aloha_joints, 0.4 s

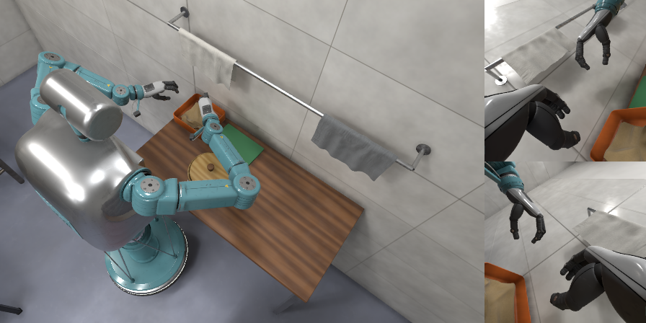R joints 76 44 -88 113 9 -25 58, 532 -34 242, 51 36 -79, 45 67 59, 39, tips 15 20 125, 21 74 125, 4 74 125. L joints 72 60 -98 126 -27 -44 94, 507 151 208, 63 -22 -74, -64 40 -66, 38, tips 15 -20 124, 21 -74 125, 4 -74 126. Torso joints 366. Base. Camera -130 -669 1372, 42 27 -87, 62 -78 6
[1.250, 1.054, -1.716, 2.191, -0.466, -0.759, 1.649, 0.40, 0.015, -0.020, 0.124, 0.021, -0.074, 0.125, 0.004, -0.074, 0.126, 1.327, 0.776, -1.545, 1.968, 0.154, -0.437, 1.014, 0.40, 0.015, 0.020, 0.125, 0.021, 0.074, 0.125, 0.004, 0.074, 0.125, 0.366, 0.000, 0.000, 0.000]

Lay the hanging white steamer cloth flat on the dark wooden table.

[1.098, 1.085, -1.635, 2.156, -0.903, -0.739, 1.870, 0.41, 0.015, -0.019, 0.124, 0.021, -0.074, 0.125, 0.004, -0.074, 0.126, 1.194, 0.862, -1.406, 1.905, -0.017, -0.092, 0.963, 0.41, 0.015, 0.020, 0.125, 0.021, 0.075, 0.125, 0.004, 0.075, 0.125, 0.366, 0.000, 0.000, 0.000]
